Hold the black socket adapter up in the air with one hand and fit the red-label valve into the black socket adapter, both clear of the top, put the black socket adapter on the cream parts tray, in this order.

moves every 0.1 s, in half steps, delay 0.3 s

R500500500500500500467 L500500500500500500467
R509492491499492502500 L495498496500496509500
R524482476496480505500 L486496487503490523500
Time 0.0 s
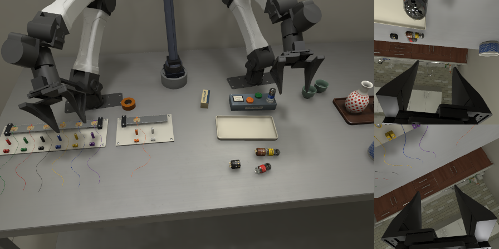C547 R425640376535562430593466516075 L580639413507558419600491503075

R544470461492466507500 L477490479504482539500
R563462447490454508500 L467484472507476553500
R579462441488448508500 L463484466510470561500
R590466437488448508500 L463482461511468564500
R596470442488448508500 L466482458515468564500
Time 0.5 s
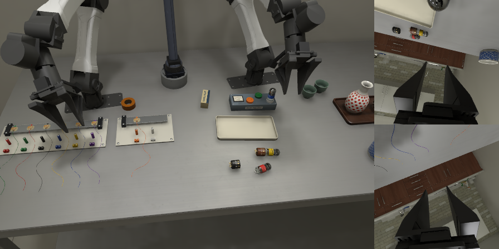C547 R432635370546561436589471535042 L576637409502561420598513513042

R602474449490450507500 L469482457518468563500
R608480454490452507500 L471482456523466561500
R608486460495454506500 L471484456529466557500
R612494469498456505500 L475486454535466555500
R617502478499456506500 L479492453538466552500
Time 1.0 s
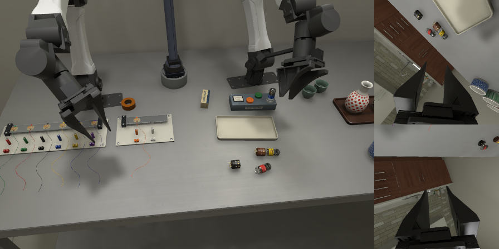C547 R452629358564560453570479568042 L569634400490567426576552538042

R617510489502458505500 L482496452541466549500
R616516495504458506500 L484500453545466546500
R616524501504460506500 L484506451548466545500
R614530509506460507500 L487512450549464542500
R611536517506462507500 L489516451551464538500
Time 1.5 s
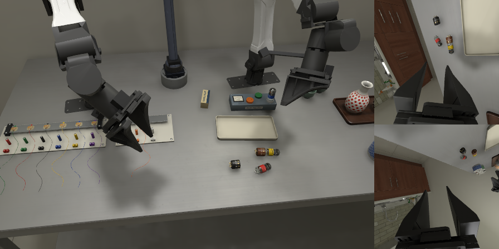C547 R481629353575563479540482590042 L564631388476581446532559574042

R610540523504464506500 L492522450552462534500
R605544530504464506500 L492528450553462533500
R598546535504466506500 L492534450554462531500
R593548542504468506500 L491544452556462527500
R589552546505468504500 L490554454557462524500
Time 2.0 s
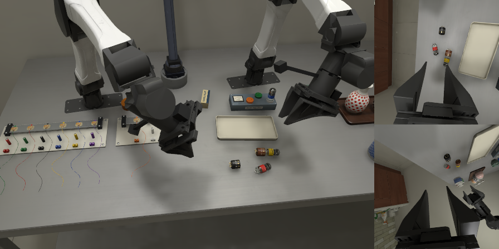C547 R507637357573568505512480597042 L561635377462588472491527596042

R576558541503474503500 L488562464551466518500
R560562533501482503500 L484570473540472514500
R542558523 L483568484525482509500
R527548512500496500500 L484560491
R515532507 L488542497504498502500
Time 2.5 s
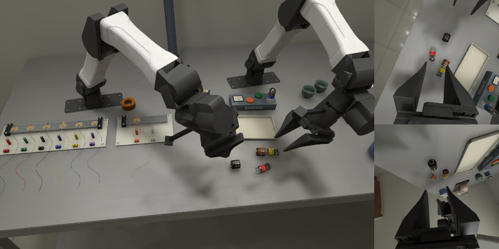C547 R526649366568570522491478597042 L559648367451587496463483591042

hold
hold
R501504498
hold
L496508500
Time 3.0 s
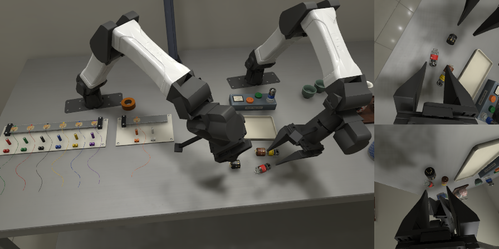C547 R530656368567570524489478597042 L557656366449586498460478589042

L494518499503500499500
R501508498502500501500 L490528498504500500500
R502522495506500501500 L489534495504500500500
R506536496509500500500 L486540496
R510548498511500500500 L486542496503500499500
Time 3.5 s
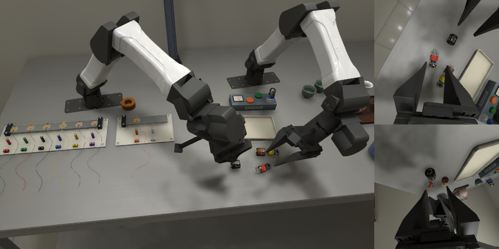C547 R530657368567570524489477597042 L556659366449586500460477589042

R513546499508500501500 L487538499
R513540501504500500494 L489532500502500501492
R511528500 L494522499
R508518501 L497514501
R505512502 L499508502
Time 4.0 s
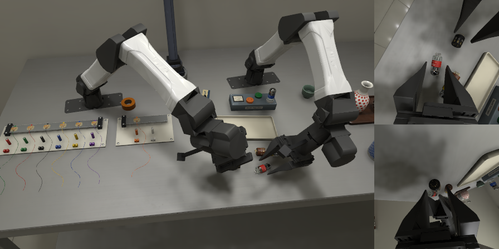C547 R532666367567569528489471595036 L553668365449586501460475588040

hold
L499506502501498498500
R501502503500500500482 L499506502501500498483
hold
hold
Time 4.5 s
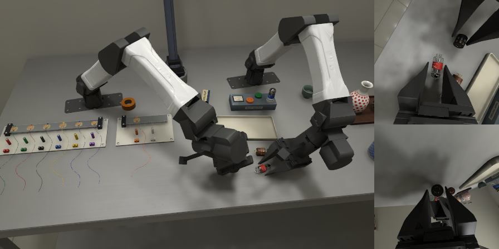C547 R533668368567569528489471595036 L552669365449586501460475588034

hold
hold
R500502500502500501490 L502502501501500498494
hold
hold
L500504500501500498510
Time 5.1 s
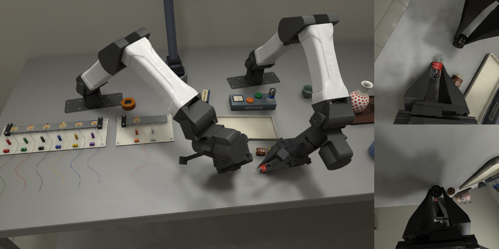C547 R533668368567569528489471595024 L552669365448586501460475588021

R499502502 L500504500501500498509
L504506495
L508504497496498500500
L512502497491496505500
L512504499490496507500
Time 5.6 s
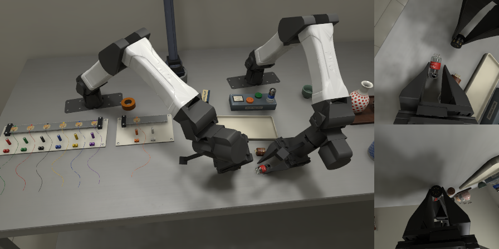C547 R533668368567569528489471595024 L552669366448585502461474588031

hold
L507504499496500498500
hold
hold
L506504501500500496487
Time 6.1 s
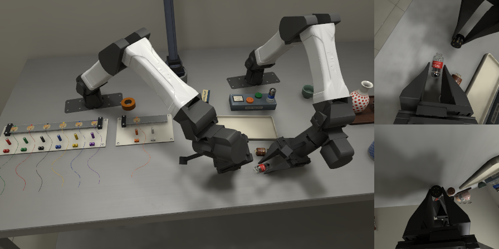C547 R533668368567569528489471595024 L553669366443582497460476589030

hold
L503502497499500497500
L503502497
L503502497499500497494
L503502499
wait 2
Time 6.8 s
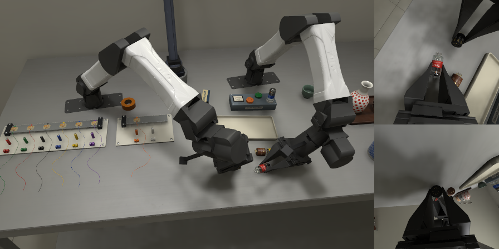C547 R533668368567569528489471595024 L553669366444583497460476589021

R494482504 L503476499
R487458510 L502446501
R477434516 L492418512499502502500
R470420522499498502500 L479406528500508504500
R464418536499494506500 L459418552501514512500
R459420547500490509500 L440438574501520518500
R461434553501488512500 L440458580500522520500
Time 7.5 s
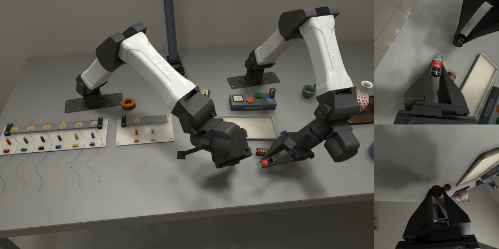C547 R530660369567569529490471595024 L552658367444583497461477589021

R467446553501486512500 L447470575500520520500
R473460545500488511500 L458476560500516515500
R479472532499492506500 L467482544500510511500
R487484518500494504500 L480488526499506506500
hold
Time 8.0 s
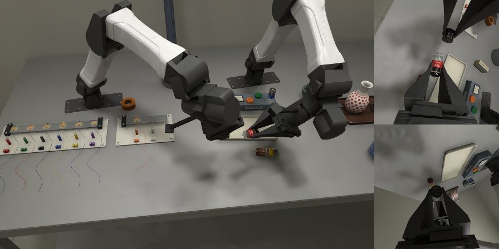C547 R522644380558574534484469594024 L540647383433574507479472594021

hold
hold
L488496503500500500500
L476494505498498499500
L471494502499498497500
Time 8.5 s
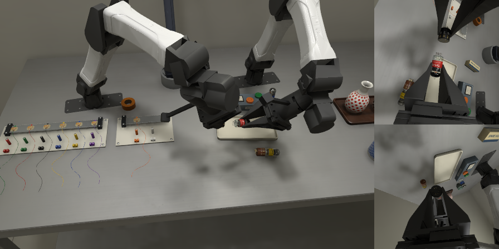C547 R520642384555575536481469593024 L537645388431572509483471594021

L472496499
L481498498
L490498498
hold
hold
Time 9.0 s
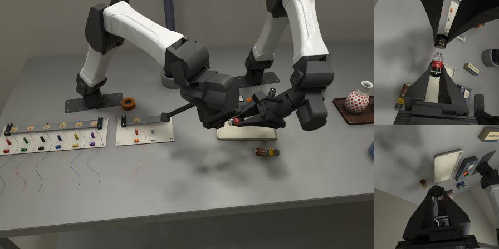C547 R520642384555575536481469593024 L532644388432573509482472594021

L496498498
L495496496498498499500
L494496495
hold
L495500498
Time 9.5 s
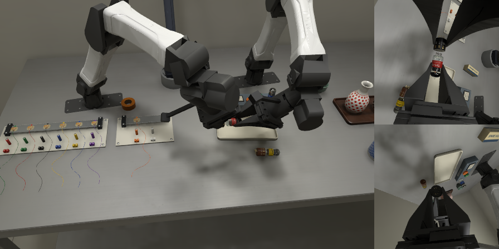C547 R520642384555575536481469593024 L531644388433573509482472594021

L496498498
R504500500499500497500 L496496498499500502500
R506498501 L495496498498500504500
hold
hold
R507498499
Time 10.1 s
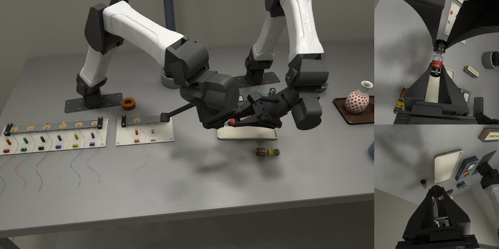C547 R520642384555575536481469593024 L530644387433574508481472594021

hold
R509496500500500496500 L495492498
R522492499499498488500 L487486494496500509500
R536486498497494481500 L477478492493500515500
R548480500498492475500 L472468490493500521500
R561474501497492468500 L466460489493500525500
R574468502496490459500 L460452486491500531500
R585464501497486453500 L455444484488500536500
R598456500495484447500 L450436480486500542500
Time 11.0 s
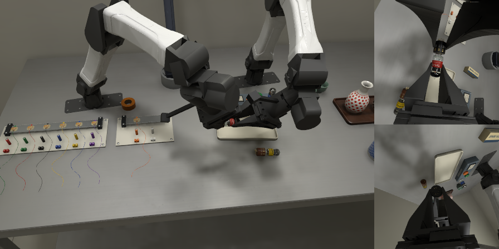C547 R520641384555575536480469593024 L529643387432573507481473594021

R608448503496482441500 L444426479486502546500
R608448503494482440500 L444426479485502548500
L447428481
hold
hold
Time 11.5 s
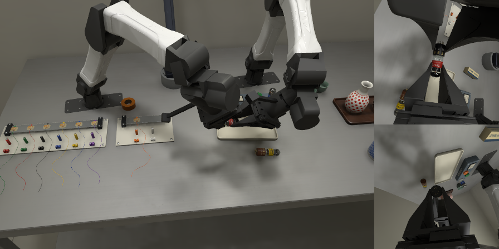C547 R521641384556574537480469593024 L528643386432573508482473595021

R584460498495486452500 L457442483489500539500
R562472495497492463500 L469458486491498529500
R539482496497496477500 L480472491494498519500
R520490496499498488500 L492484494497498512500
R502496495501500498500 L502496496500498504500
R486500496502502505500 L509504500502498496500
R479504497500504509500 L510510502501500494500
R479506504501504512500 L509514504501500492500
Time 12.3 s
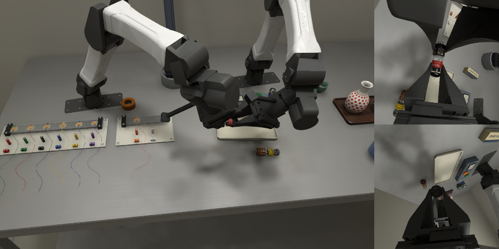C547 R520641384555575536481469593024 L528643387433574508481473594021

R479506502
L509512504
hold
hold
R492500503503500503500 L504504502502500496500
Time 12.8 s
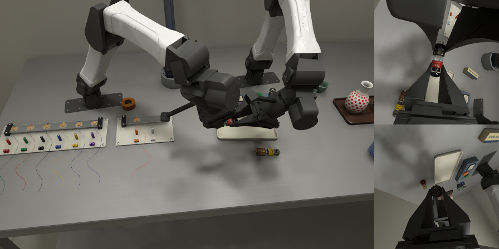C547 R519642383554576536482469593024 L529644387432573508480472594021

R504498502501500498500 L498498499500500500500
R505498502501500498500 L499496497
R504498502501500498500 L501498498500500500515
hold
L498498499
hold
L503498499
L520494500
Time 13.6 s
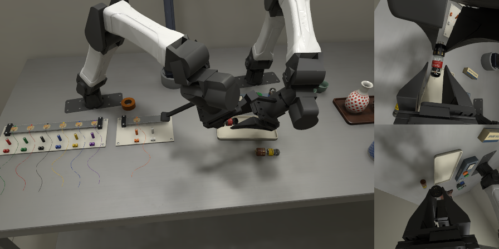C547 R519641384555576536482469593024 L529643387433573508481472594036

L540488503
L561482505
L568480509
L551486508
hold
hold
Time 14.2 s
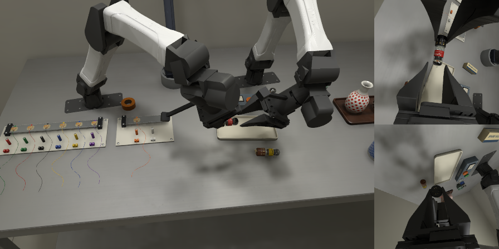C547 R519641384555576536482469593024 L537641387432573508480472594036

hold
R522508514494496495500 L521500503494494499500
R545516531487492490500 L541498507490486498500
R567522550481486485500 L561496514484476497500
R581522565479484479500 L574496520481470498500
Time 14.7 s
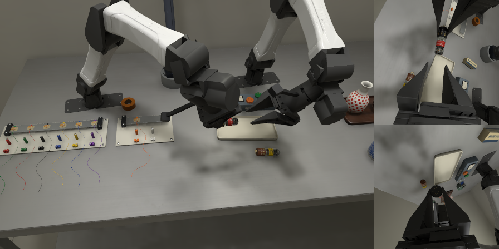C547 R521642384555575536481470593024 L543640388432573506479473594036

R580530575478484477500 L580498527478468495500
R574538579479484478500 L581500530478466495500
R551554558485488485500 L568502530481468494500
R526564529 L554502526485474495500
R508562510497498497500 L532502517
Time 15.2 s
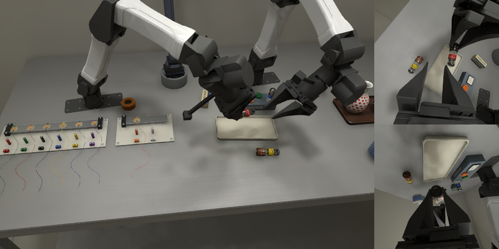C547 R537649399563572530466490594024 L559639393437575479457488589036

R502550505 L512500508496494500500
R501530503
hold
L500500500
hold
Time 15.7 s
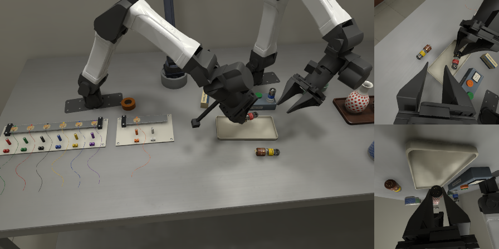C547 R541660403565570530463494593024 L567640397442574467446495584036

hold
R501506498
R502512496
R503516497498502499500
R502520495
R501522492
R502522495499500502500
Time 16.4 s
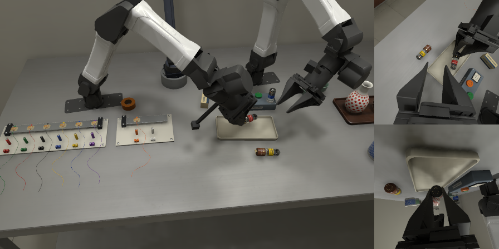C547 R541663403565570530463494593024 L567640397442574467446495584036

R504516495
R503512493
hold
hold
hold
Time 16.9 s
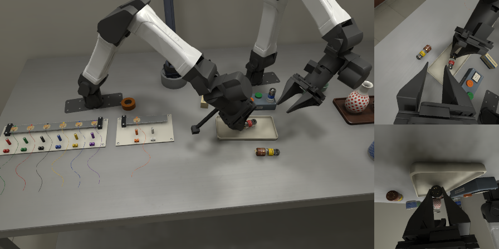C547 R541667402564571529464494593024 L567640397442574467446495584036

R503500499499500497515
hold
R503500499
R503498499500500500500
R497484497
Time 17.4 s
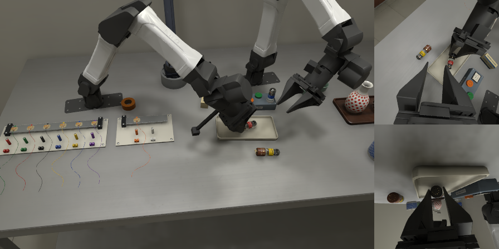C547 R541668402564571529464495593039 L567640397442574467446495584036

R490464493
R476438494499500497500
R465414500495500491500
R451402511490500483500
R439406523487500475500
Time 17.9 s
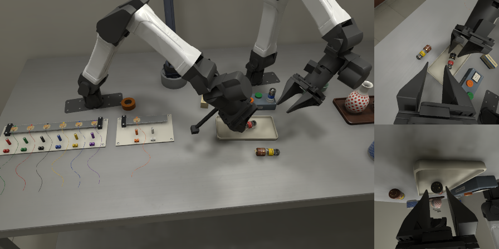C547 R539662401565571529464495593039 L567640397442574467446495584036

R433420531488500473500
R438442531487500475500
R454466523490500483500
R475484513
hold
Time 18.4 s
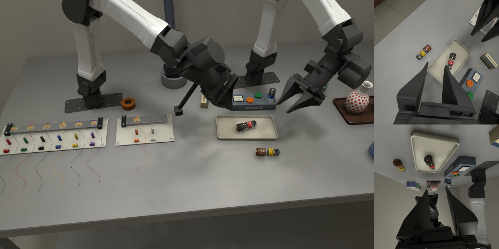C547 R527643405576561523465509593039 L567640397442574467446495584036

hold
hold
hold
hold
hold
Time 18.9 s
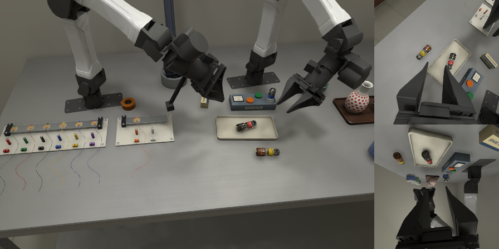C547 R523640407579557521465513593039 L567640397442574467446495584036

hold
hold
hold
hold
hold
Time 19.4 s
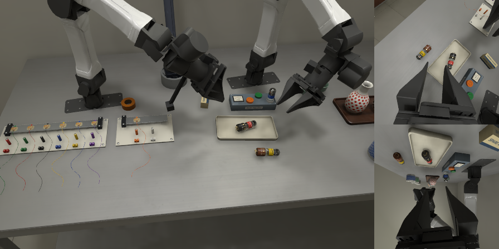C547 R523640407579557521465513593039 L567640397442574467446495584036

done
